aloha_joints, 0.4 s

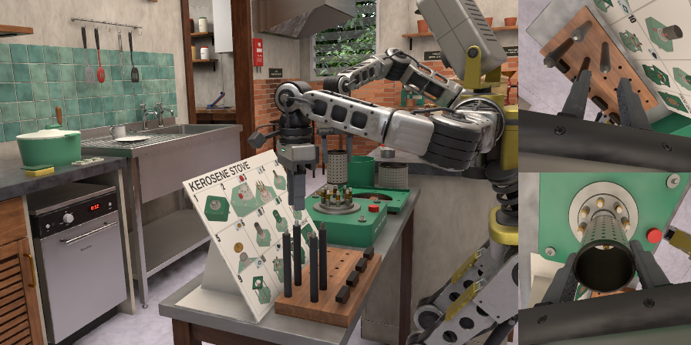R joints 123 -3 -113 80 -51 76 131, 411 70 977, 0 0 -100, -87 -49 1, 58. L joints 94 87 -78 92 90 -106 -136, 362 515 967, 0 1 -100, 62 -78 0, 32. Torso joints 335. Base. Camera 35 1324 1207, 44 -87 -20, -90 -44 -4
[1.646, 1.518, -1.365, 1.604, 1.579, -1.853, -2.380, 0.29, 2.155, -0.048, -1.978, 1.389, -0.893, 1.324, 2.288, 0.53, 0.335, 0.000, 0.000, 0.000]

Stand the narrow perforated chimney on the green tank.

[1.646, 1.518, -1.365, 1.604, 1.579, -1.853, -2.380, 0.29, 2.146, -0.048, -1.984, 1.394, -0.899, 1.312, 2.290, 0.44, 0.335, 0.000, 0.000, 0.000]
